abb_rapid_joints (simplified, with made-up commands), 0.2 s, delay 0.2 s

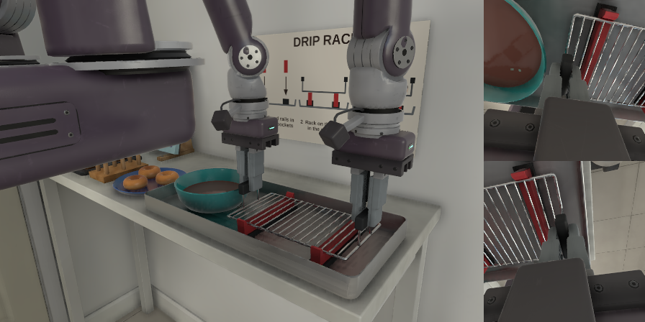R joints 22 38 25 113 -2 4 -20, 343 -306 74, -1 0 -100, 0 -100 0, 12. L joints -44 39 34 85 1 21 44, 343 -86 74, -1 0 -100, 0 -100 0, 12. Torso joints 800. Base. Camera -111 -473 298, 71 64 -29, 66 -75 -4
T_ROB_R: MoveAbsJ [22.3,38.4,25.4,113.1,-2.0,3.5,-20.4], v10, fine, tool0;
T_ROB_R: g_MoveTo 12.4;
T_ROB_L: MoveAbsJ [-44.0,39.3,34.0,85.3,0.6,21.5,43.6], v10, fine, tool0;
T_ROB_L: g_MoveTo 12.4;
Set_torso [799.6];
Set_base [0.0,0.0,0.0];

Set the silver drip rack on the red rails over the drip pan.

T_ROB_R: MoveAbsJ [22.4,38.5,25.3,113.0,-1.6,3.7,-21.0], v10, fine, tool0;
T_ROB_R: g_MoveTo 40.4;
T_ROB_L: MoveAbsJ [-44.0,39.4,33.9,85.2,0.5,21.7,43.7], v10, fine, tool0;
T_ROB_L: g_MoveTo 52.4;
